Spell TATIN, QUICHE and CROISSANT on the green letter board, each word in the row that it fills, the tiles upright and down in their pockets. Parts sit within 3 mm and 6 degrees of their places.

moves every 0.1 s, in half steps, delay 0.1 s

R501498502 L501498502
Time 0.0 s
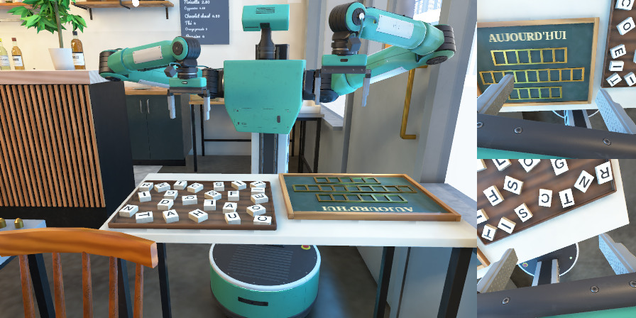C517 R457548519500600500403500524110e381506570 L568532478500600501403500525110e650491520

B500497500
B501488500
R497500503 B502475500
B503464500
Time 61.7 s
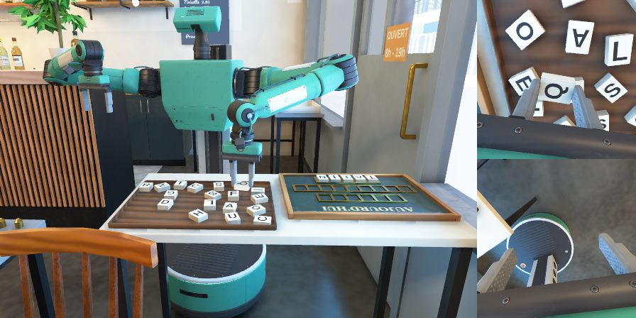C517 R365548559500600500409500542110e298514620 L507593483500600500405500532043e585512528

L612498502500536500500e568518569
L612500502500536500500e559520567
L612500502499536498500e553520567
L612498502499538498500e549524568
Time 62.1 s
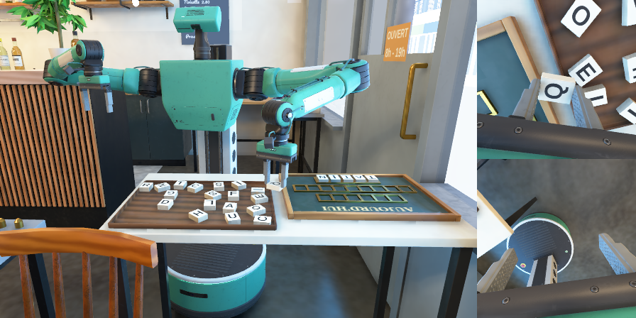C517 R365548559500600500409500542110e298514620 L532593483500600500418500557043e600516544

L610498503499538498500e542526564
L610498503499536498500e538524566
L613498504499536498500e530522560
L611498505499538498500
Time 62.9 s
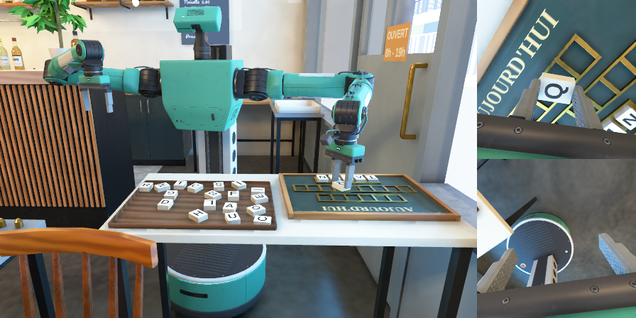C517 R365548559500600500409500542110e298514620 L582593483500600500462500592043e614527571

L610498503499536498500
L610502503499538498500
L606508504499536498500
L591512503499530498500
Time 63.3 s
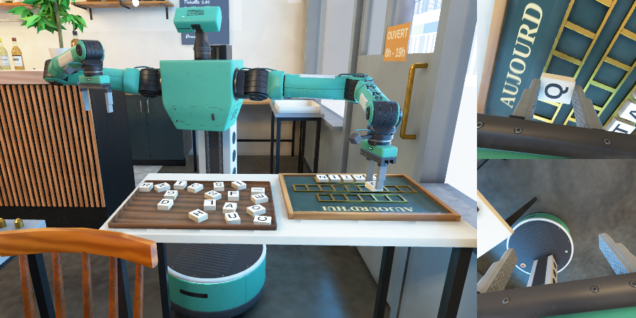C517 R365548559500600500409500542110e298514620 L607595483500600500489500599043e615529576

L572514502499524498500
L547514502499518498500
L528510502499510498500
L511504501500504500500
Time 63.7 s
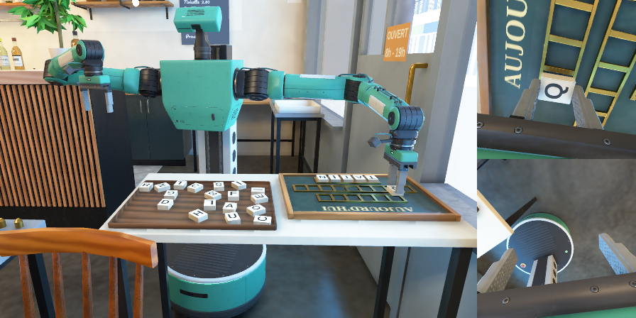C517 R365548559500600500409500542110e298514620 L618598484500600500502500600043e615529576

L500498500500502500500
hold
L499496503
hold
hold
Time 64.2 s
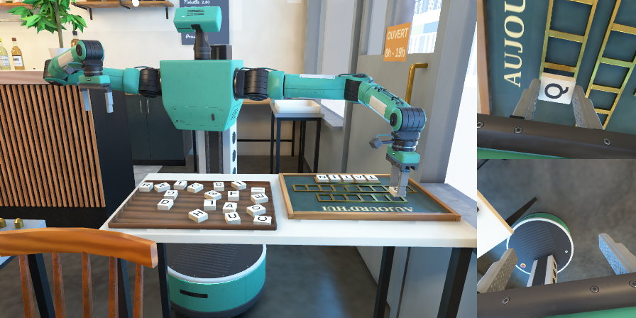C517 R365548559500600500409500542110e298514620 L619598483500600500504500600043e615529576

L496496501
L494496502
hold
hold
hold
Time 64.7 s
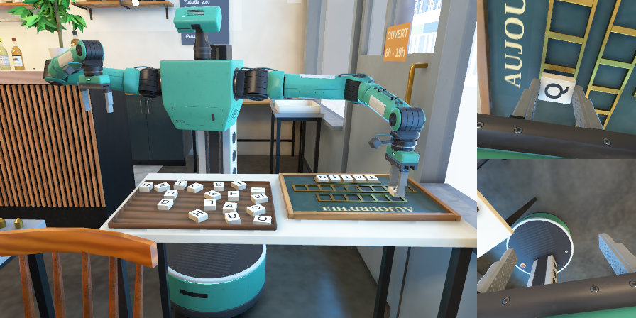C517 R365548559500600500409500542110e298514620 L619598483500600500504500600043e615529576

L501504504
L501510504
L499512503
L499514503
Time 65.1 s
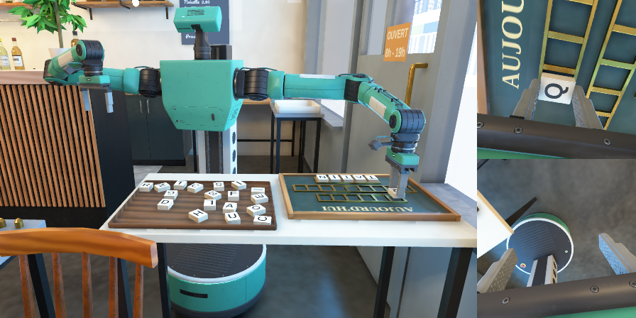C517 R365548559500600500409500542110e298514620 L619600484500600500504500600043e615529576

L501514502
L499510503
L499504503
hold
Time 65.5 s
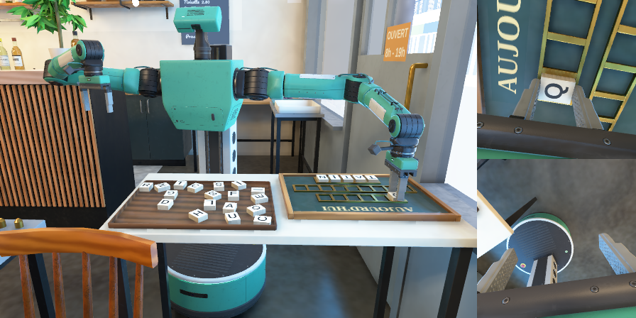C517 R365548559500600500409500542110e298513620 L619603484500600500504500600043e615528575

hold
L499500503500500500510
L499500503500500500508
hold
hold
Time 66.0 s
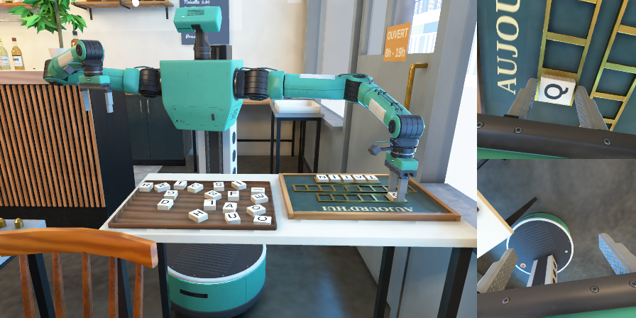C517 R365548559500600500409500542110e298514620 L619603484500600500504500600051e615528575

L499488503
L499472503
L494466502
L484470497500498500500
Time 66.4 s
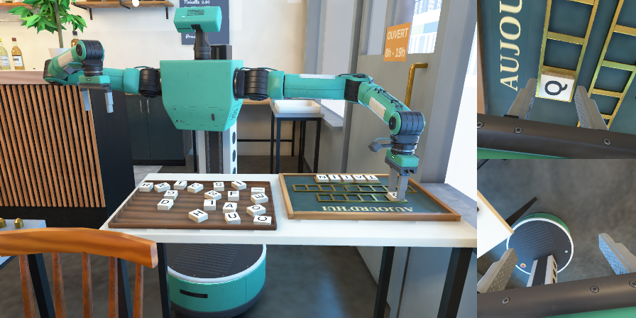C517 R365548559500600500409500542110e298514620 L618599484500600500504500600051e615529576

L462476493500496500500
L437478486500496500500
L416484481500494500500
L398488476500492500500
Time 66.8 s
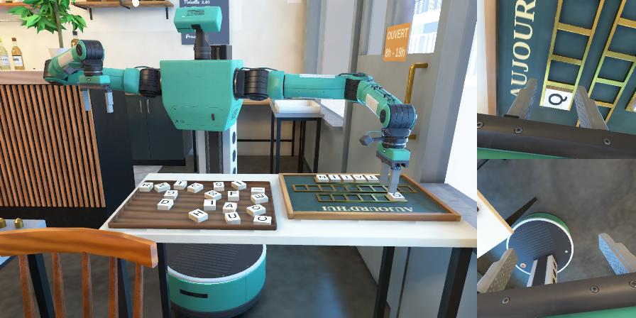C517 R365548559500600500409500542110e298514620 L606595480500600500500500600051e614527573

L386492471500492500500
Re500500500 L381494471500492500500e480476443
L385496474500492500500e475472441
L386494471498492501500e471472436
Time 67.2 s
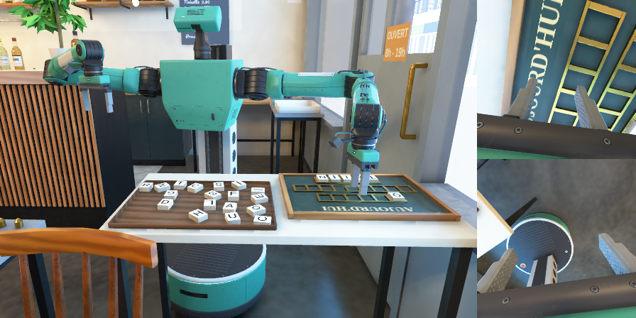C517 R365548559500600500409500542110e298513620 L583594475501600500494500600051e611525564

L387498473501492502500e465474429
L384498472501492502500e460474429
L385498474498492501500e453474425
L385496474498492501500
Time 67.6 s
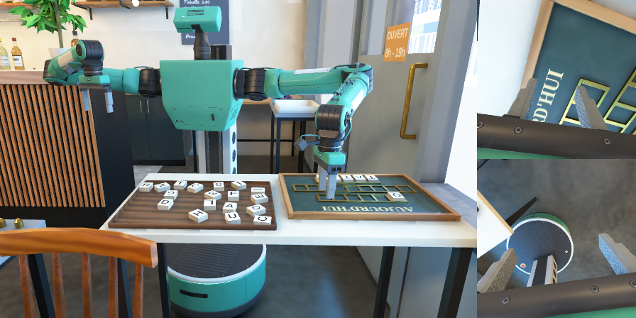C517 R365548559500600500409500542110e298514620 L554594468501600500487500599051e601517546

L387496473500492500500
L384498472501494502500
L384498472499492503500e430486426
L385498474498492501500e425484429
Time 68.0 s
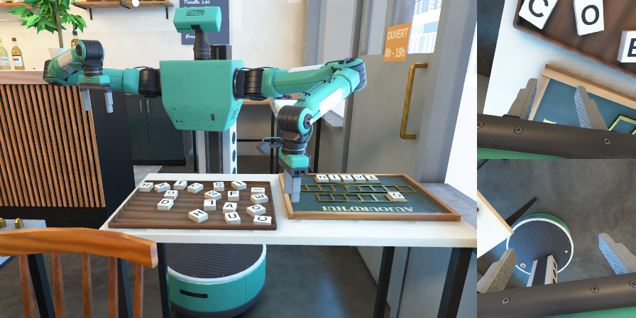C517 R365548559500600500409500542110e298514620 L529594461500600500481500598051e587513530

L387498473500492500500e420486433
L384504472501492502500e411498432
L395508475498494501500e419504444
L414514479498494501500e427504454
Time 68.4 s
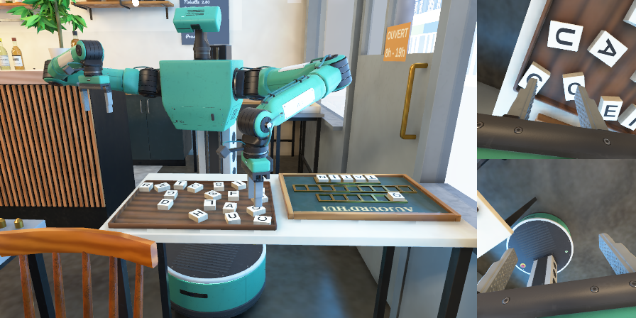C517 R365548559500600500409500542110e298514620 L503596455501600500475500597051e569512516

L441514485
L462512493501498502500
L480508498
hold
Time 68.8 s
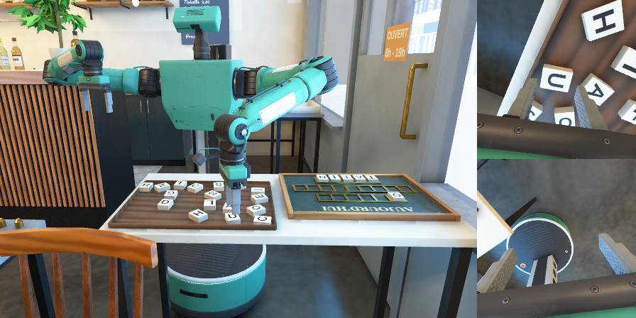C517 R365548559500600500409500542110e298514620 L494599453500600500473500596051e561513511

hold
hold
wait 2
L504500501
hold
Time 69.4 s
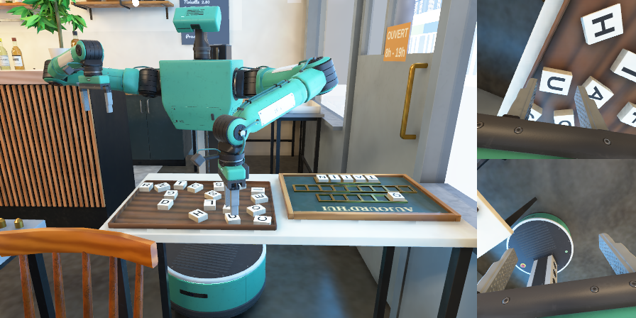C517 R365548559500600500409500542110e298514620 L494599453500600500473500596051e561513511

hold
hold
L501508502
L501518502500502500500
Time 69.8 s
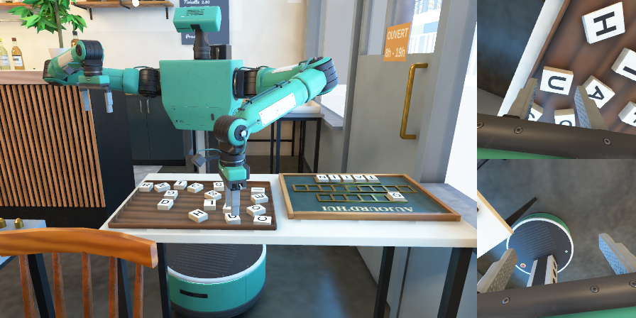C517 R365548559500600500409500542110e298514620 L494599453500600500473500596051e561513511

L500522500500504500500
L500518500
L501512502
L501506502498500501484
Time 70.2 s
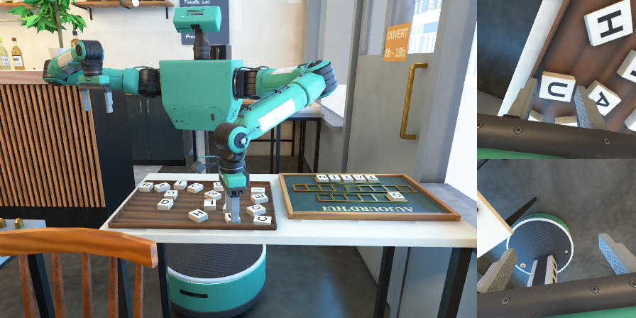C517 R365548559500600500409500542110e298514620 L494604453500600500475500597051e560516510

L501500502
hold
hold
L501494502500500500491
L501480502
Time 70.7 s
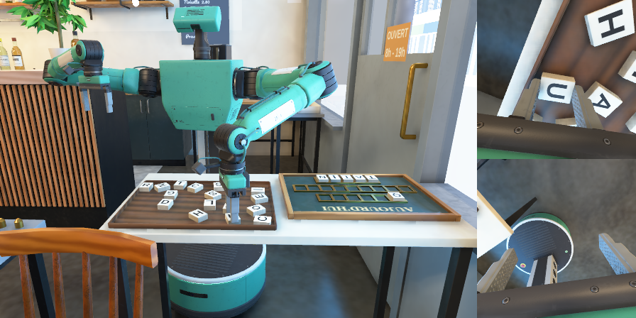C517 R365548559500600500409500542110e298514620 L494604453500600500475500597043e560516510

L501464504500498500500
L510460505500494500500e504476505
L521462506500488500500e511478509
L537468511500474500500
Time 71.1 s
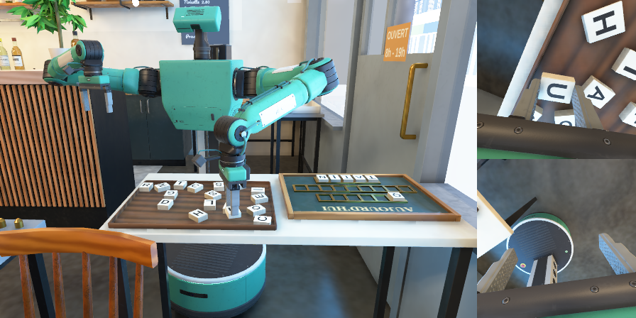C517 R365548559500600500409500542110e298514620 L495597453500600500471500596043e563512512

L554476518502460499500
L574482523502450499500
L584488526500442500500e559494540
L588494527500438500500e560496544
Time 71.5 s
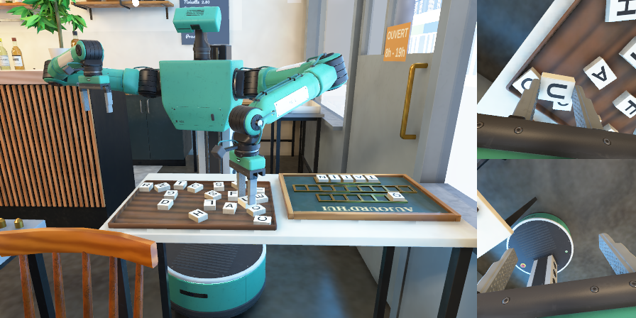C517 R365548559500600500409500542110e298514620 L506593456500600500447500585043e572510517

L588496527500438500500e559502546
L588500527500438500500e554508546
L588500527500438500500e554508550
L588498525500438500500e552518551
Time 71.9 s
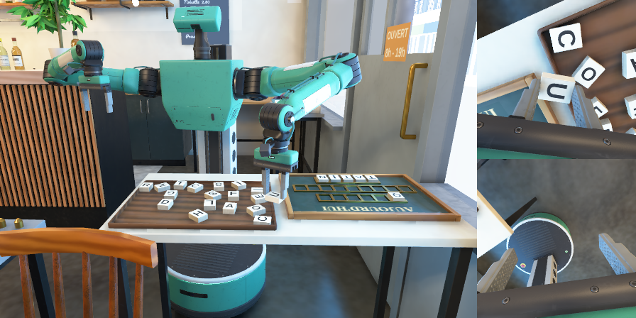C517 R365548559500600500409500542110e298514620 L528593462500600500411500545043e589511532

L586498527502438499500e550530551
L586498527502438499500
L588498527500438500500
L588498527500438500500
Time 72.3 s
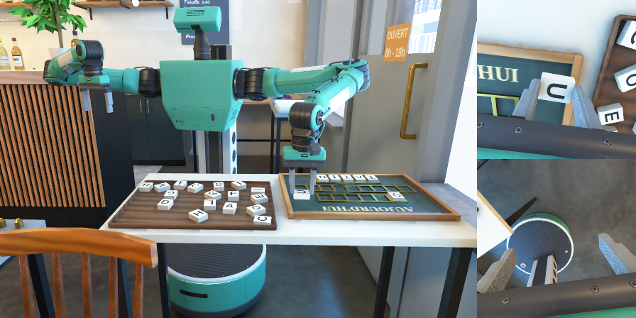C517 R365548559500600500409500542110e298514620 L548592467500600500400500497043e600517544

L586498527500438500500
L586498525500438500500
L588498527500438500500
L586498527500438500500
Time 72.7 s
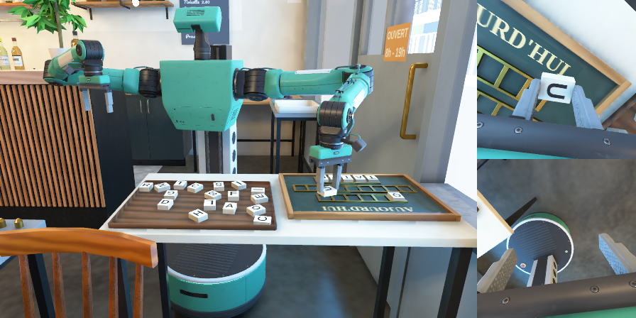C517 R365548559500600500409500542110e298514620 L567593473500600500413500451043e608522557

L586498527500438500500
L586498527500438500500
L586500527500438500500
L586502525499438498500
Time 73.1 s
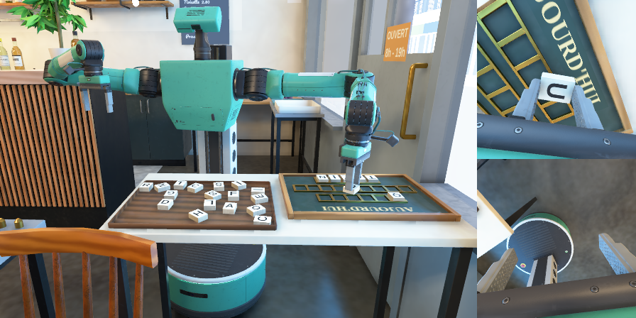C517 R365548559500600500409500542110e298514620 L585593478499600500441500419043e612525566

L584508526499440498500
L571512524500450500500
L556514518500460500500
L537514511500472500500
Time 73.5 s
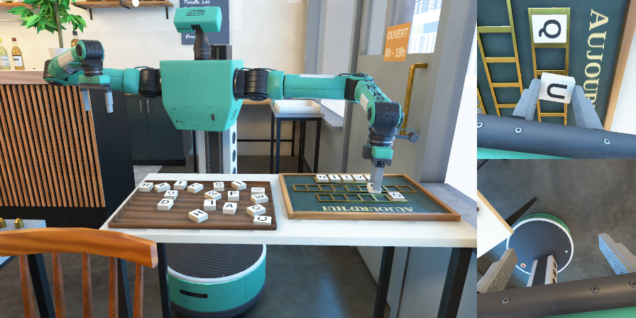C517 R365548559500600500409500542110e298514620 L603595483499600500482500402043e615528575

L521512508500484500500
L508504506
L501498504
L499496503499500498500
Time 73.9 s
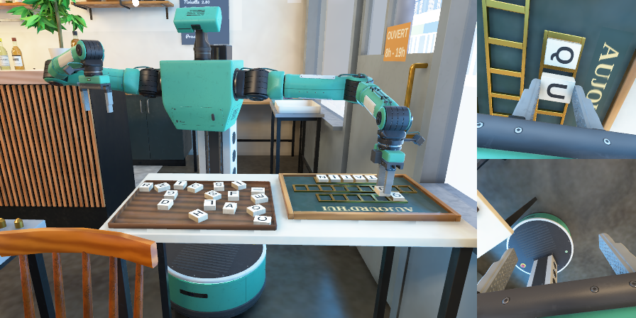C517 R365548559500600500409500542110e298514620 L609598484499600500496500400043e615529576

hold
L499498503500500500500
hold
hold
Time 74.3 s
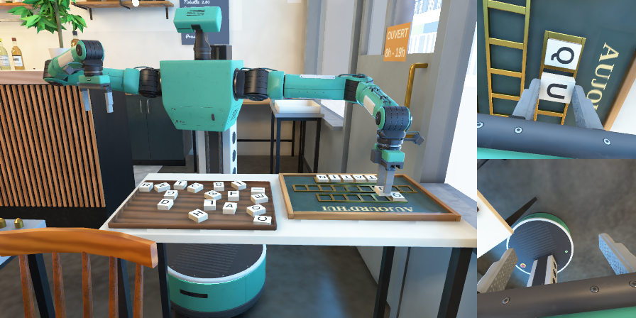C517 R365548559500600500409500542110e298514620 L609598484500600500496500400043e615529576

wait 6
L496496501
hold
hold
hold
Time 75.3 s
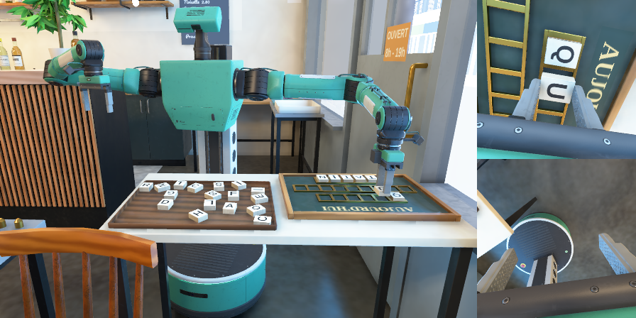C517 R365548559500600500409500542110e298514620 L608597484500600500496500400043e615529576

L501504502
L501510502
L501514502
L501514502
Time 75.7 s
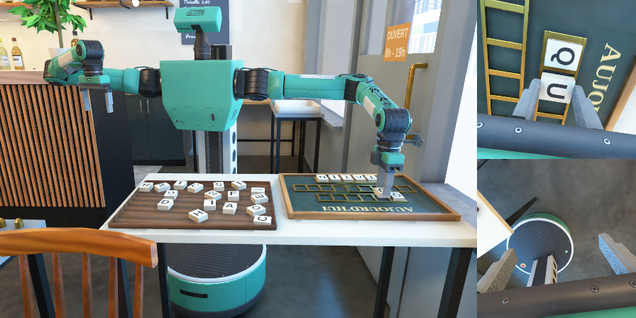C517 R365548559500600500409500542110e298514620 L609600484500600500496500400043e615529576

L499512503
L499510503
L499506503
hold
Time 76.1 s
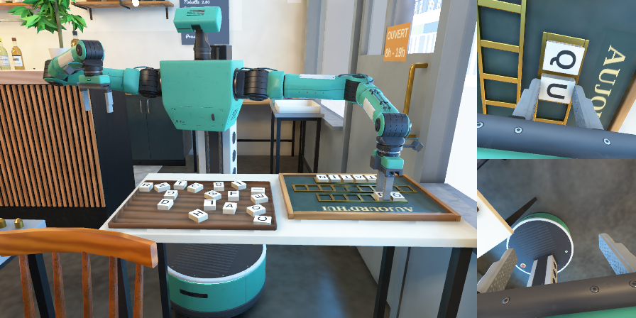C517 R365548559500600500409500542110e298514620 L609602484500600500496500400043e615529575

hold
L499500503500498500510
L499500503500498500508
hold
hold
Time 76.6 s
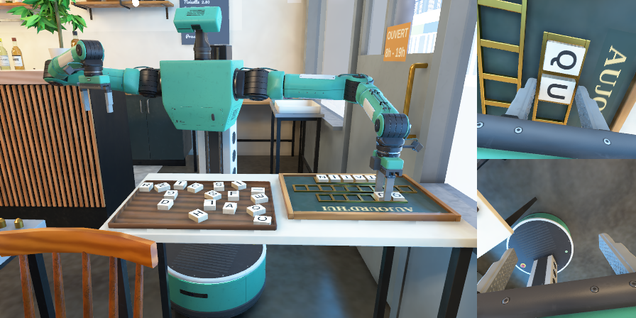C517 R365548559500600500409500542110e298514620 L609603484500600500497500400051e615529575

L501488502
L501474502
L492466502500504500500
L482470504500508500500
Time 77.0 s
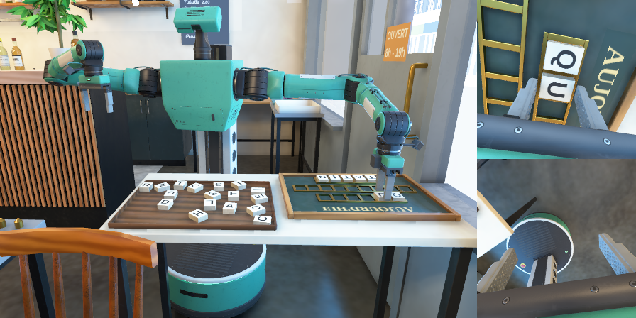C517 R365548559500600500409500542110e298514620 L609601484500600500497500400051e615529576

L464478507500516500500
L442482510500528500500
L420484513500540500500
L402488516500548500500
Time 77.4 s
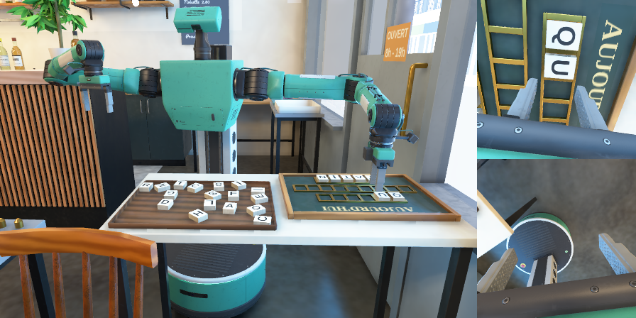C517 R365548559500600500409500542110e298514620 L601596485500600500484500401051e615529577

L390492518500552500500
L387496519500552500500
L390498518500552500500
L392498518500554500500
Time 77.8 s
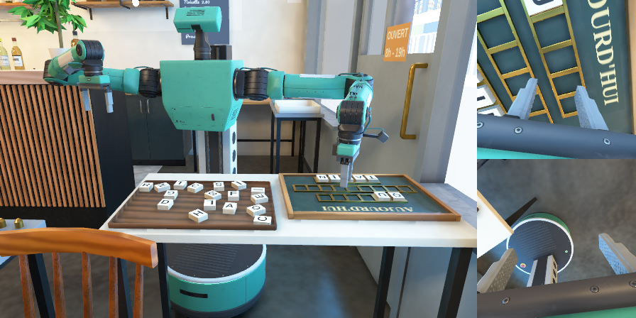C517 R365548559500600500409500542110e298514620 L578594489500600500447500415051e615528574

L388498517501554502500
L388498517501552502500
Re500500500 L388498519500552500500e477480440
L390498518500554500500e470476432
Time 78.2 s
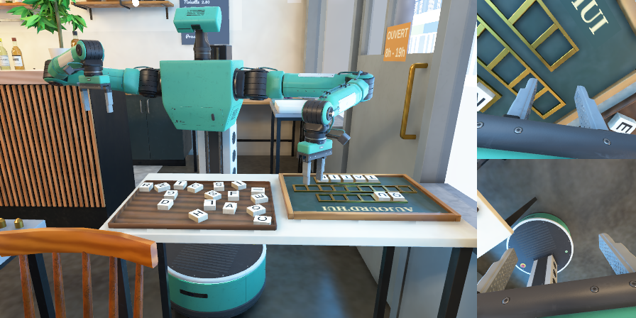C517 R365548559500600500409500542110e299514620 L550594493500600500415500448051e610525561

L390498516501554502500e464476427
L391506520501552502500e457480424
L400510517500548500500
L418512513500540500500
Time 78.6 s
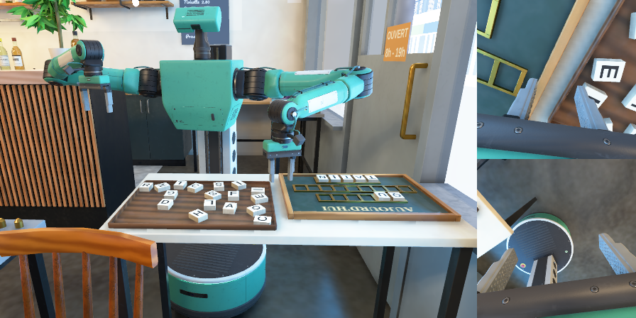C517 R365548559500600500409500542110e299514620 L529595497500600500402500482051e604521549

L438514511501528502500
L463512508501518502500
L483508505500510500500
hold
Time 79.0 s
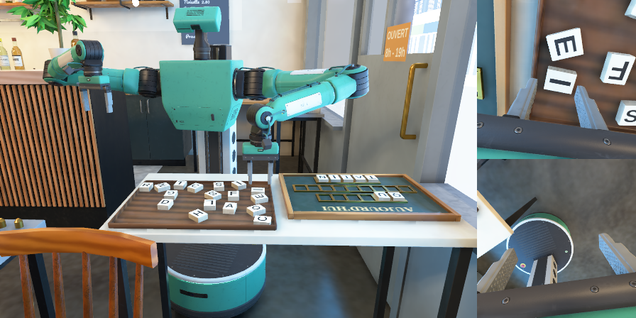C517 R365548559500600500409500542110e299514620 L515598499501600501400500505051e596520538

L498500501
L500498500
hold
hold
hold
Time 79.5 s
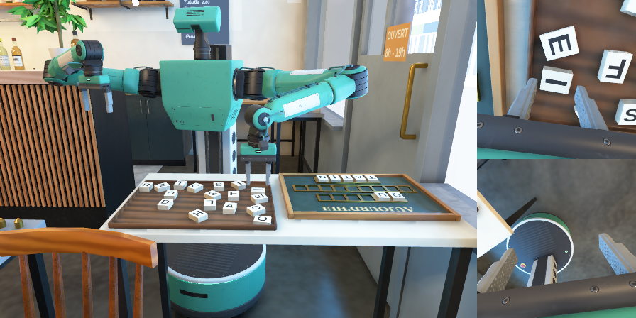C517 R365548559500600500409500542110e298514620 L514599499501600501400501507051e595520537

L503500501
hold
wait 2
L501510502498502501500
L500522500
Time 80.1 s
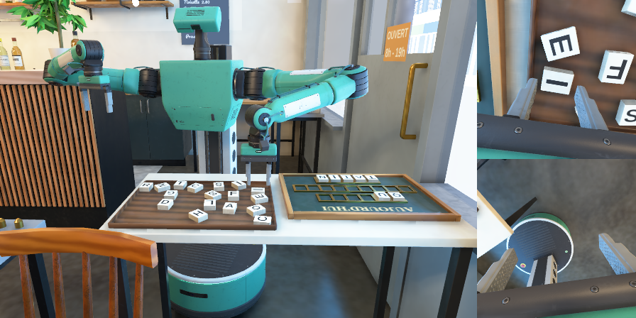C517 R365548559500600500409500542110e298514620 L514599499500600500400500507051e596520538

L500524500
L501522502
L501514502
L501504502500500500484
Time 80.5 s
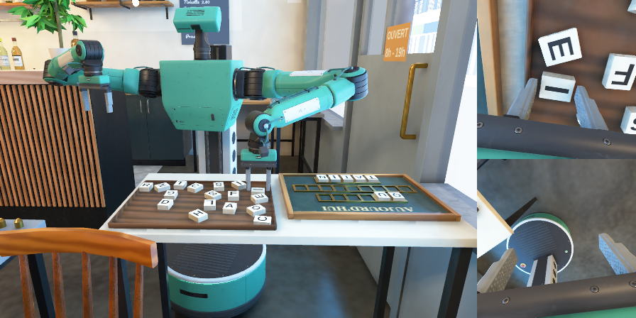C517 R365548559500600500409500542110e298514620 L514605499500600500400500507051e595522537

hold
hold
hold
hold
hold
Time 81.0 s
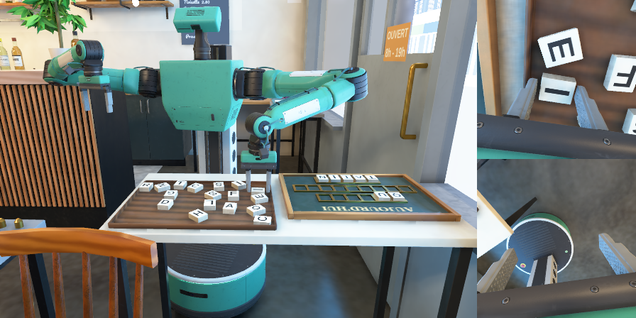C517 R365548559500600500409500542110e298514620 L514605499500600500400500507043e595522537

L501496502
L501480502e497488499
L503464501500502500491
L511460501500506500500
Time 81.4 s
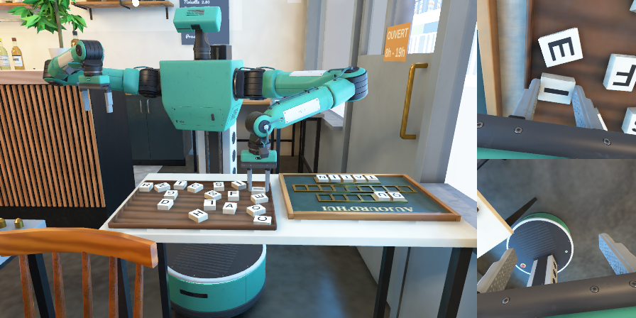C517 R365548559500600500409500542110e298513620 L514603499500600500400500507043e595521537

L523466499500512500500
L546472494500524500500
L570478490500536500500
L593482487500548500500
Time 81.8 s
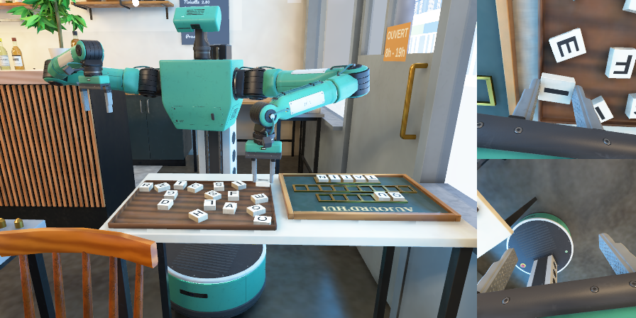C517 R365548559500600500409500542110e298513620 L522595498500600500402500522043e602520546

L606488483499556498500
L610494482499558498500
L612498483499558498500
L610498484499558498500
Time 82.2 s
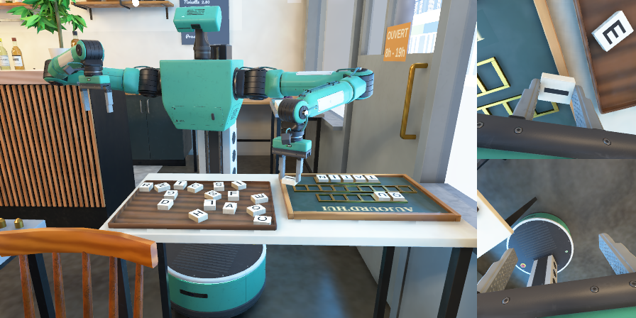C517 R365548559500600500409500542110e298513620 L545593493500600500420499560043e610524562

L610498484499558498500
L610498484499560498500
L610498484499560498500
L610504484499560498500
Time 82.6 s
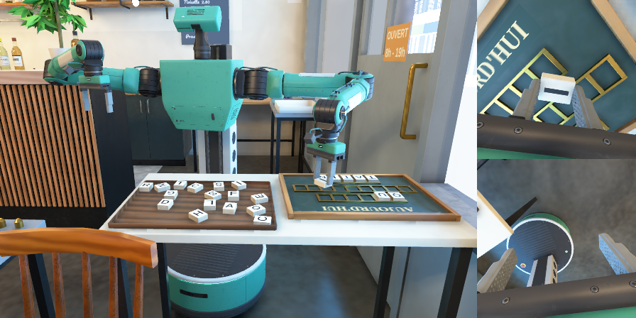C517 R365548559500600500409500542110e298513620 L567593490499600500450500586043e613526570

L606508483499558498500e505510517
L592512485499550498500e503508510
L570514490499538498500e501504504
L548514493499526498500e500500500
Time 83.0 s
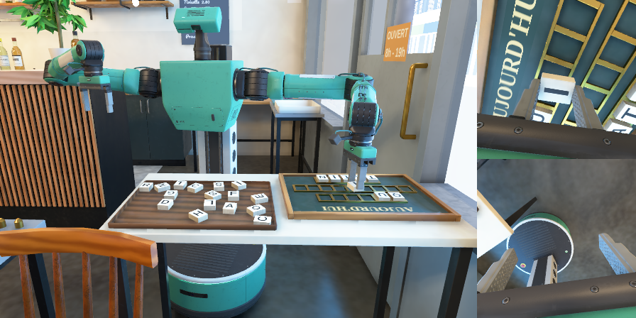C517 R365548559500600500409500542110e299514620 L592596485500600501494499600043e615528575

L527512498499516498500
L511504501
hold
L498498501498500501500
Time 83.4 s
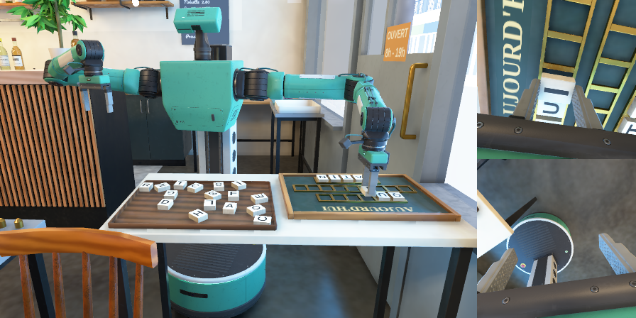C517 R365548559500600500409500542110e299514620 L597598484500600501504499600043e615528575

L498498501
hold
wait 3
L496496501
hold
